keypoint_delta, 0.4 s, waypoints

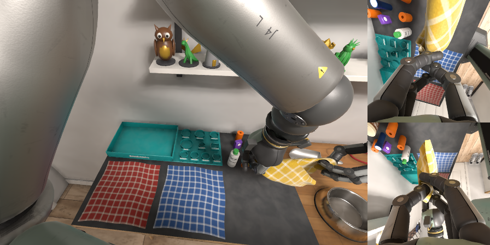R 374 367 216, -63 75 20, -17 12 -98, 0, tips 0 -4 144, 23 -8 143, 0 11 149, -23 -6 143. L 200 408 253, 1 98 18, -2 18 -98, 0, tips 0 -6 139, 23 15 138, 0 -16 152, -23 15 139. Base. Camera 650, 0 69 72, 100 0 0

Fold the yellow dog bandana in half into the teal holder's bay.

R491459498519512510516513501t500515492i500499500m500483494r500500500 L499520499t500486488i500500500m500534484r500500500 B500500500
